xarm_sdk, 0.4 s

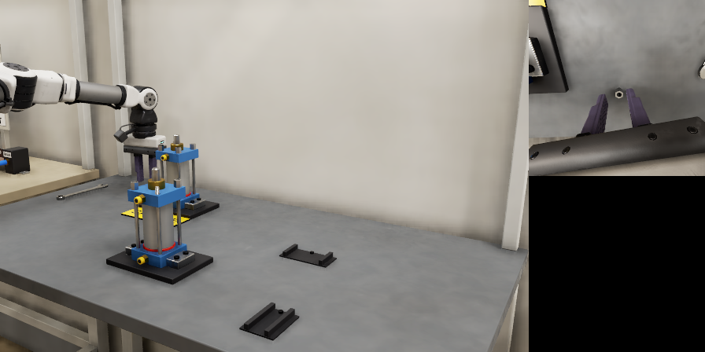R 894 170 43, 0 0 -100, -19 98 0, 30. Base. Camera -179 -897 430, 82 52 -25, 53 -85 0
arm.set_servo_cartesian([893.8, 169.6, 42.9, 179.9, 0.3, -169.3])
arm.set_gripper_position(235)
base.move(0.0, 0.0, 0.0)

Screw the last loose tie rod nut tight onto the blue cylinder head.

arm.set_servo_cartesian([898.1, 172.2, 33.3, 179.8, -0.4, -182.9])
base.move(0.0, -0.2, 0.0)
